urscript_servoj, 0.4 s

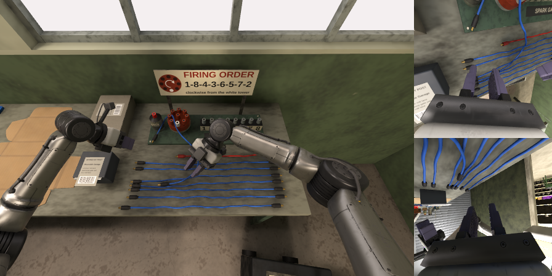R joints 63 18 -80 80 115 -73 95, 462 49 134, -52 58 -62, -71 -70 -6, 25. L joints 38 46 -32 99 72 -85 15, 549 286 165, 21 -40 -89, -34 -89 32, 27. Torso joints 395. Base. Head 0 58. Camera 229 0 710, 53 0 -85, 0 -100 0
servoj([1.1022, 0.3143, -1.3955, 1.4031, 2.0115, -1.2790, 1.6630]) # right
rq_move(187) # right
servoj([0.6643, 0.8050, -0.5627, 1.7352, 1.2610, -1.4779, 0.2542]) # left
rq_move(183) # left
set_torso([0.395])
set_base([0.000, 0.000, 0.0000])
set_head([-0.0014, 1.0110])

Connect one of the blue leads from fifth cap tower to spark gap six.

servoj([0.9961, 0.2709, -1.4155, 1.4589, 1.9179, -0.8528, 1.9886]) # right
servoj([0.7698, 0.6595, -0.7080, 1.5211, 1.0676, -1.4335, 0.0791]) # left
set_base([0.000, 0.000, 0.0001])
